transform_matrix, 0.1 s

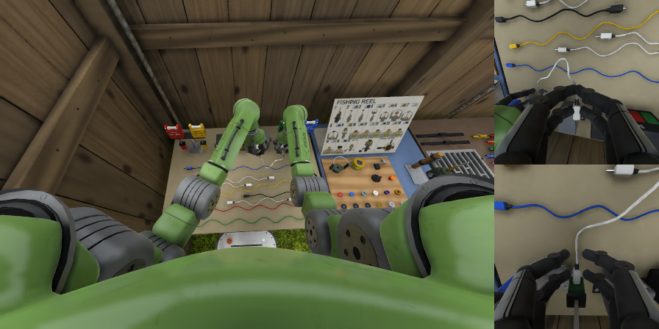R 558 -209 58, 1 0 -100, -6 100 0, 18, tips 19 -18 146, 18 16 146, -18 17 146, -18 -17 147. L 497 -66 152, 0 -21 -98, 0 98 -21, 0, tips 18 3 146, 18 -6 146, -18 -10 145, -18 12 145. Base. Camera 96 -3 815, 44 -2 -90, -4 -100 0
right matrix: -0.998 -0.062 0.006 0.558 -0.062 0.998 0.003 -0.209 -0.007 0.003 -1.000 0.058; gripper: 0.018; thumb: 0.019 -0.018 0.146; index: 0.018 0.016 0.146; middle: -0.018 0.017 0.146; ring: -0.018 -0.017 0.147
left matrix: -1.000 -0.001 0.001 0.497 -0.002 0.978 -0.207 -0.066 -0.001 -0.207 -0.978 0.152; gripper: 0.000; thumb: 0.018 0.003 0.146; index: 0.018 -0.006 0.146; middle: -0.018 -0.010 0.145; ring: -0.018 0.012 0.145
base: 0.000 0.000 0.000

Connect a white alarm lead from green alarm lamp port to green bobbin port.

right matrix: -0.998 -0.061 0.006 0.555 -0.061 0.998 0.003 -0.210 -0.006 0.002 -1.000 0.067; gripper: 0.021; thumb: 0.019 -0.018 0.147; index: 0.018 0.018 0.146; middle: -0.018 0.018 0.146; ring: -0.018 -0.018 0.147
left thumb: 0.018 -0.035 0.114; index: 0.018 0.046 0.095; middle: -0.018 0.040 0.100; ring: -0.018 -0.038 0.101
